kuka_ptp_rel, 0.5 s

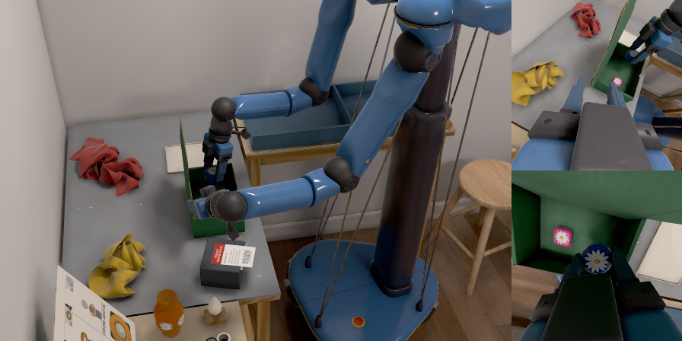R joints -11 7 97 1 -92 -5, 513 -128 106, 20 6 -98, 28 -96 0, 55. L joints 9 25 76 55 -95 -79, 616 119 225, 16 -80 -57, -98 -20 1, 44. Torso joints 738. Base. Camera 899 1428 1446, -25 -73 -64, -95 32 0

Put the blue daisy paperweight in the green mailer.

R: PTP_REL {A1 -1.07, A2 0.36, A3 -13.57, A4 -0.23, A5 13.05, A6 0.70}
R: GRIP(44.8)
L: PTP_REL {A1 0.09, A2 -0.01, A3 -0.03, A4 0.06, A5 -0.05, A6 -0.08}
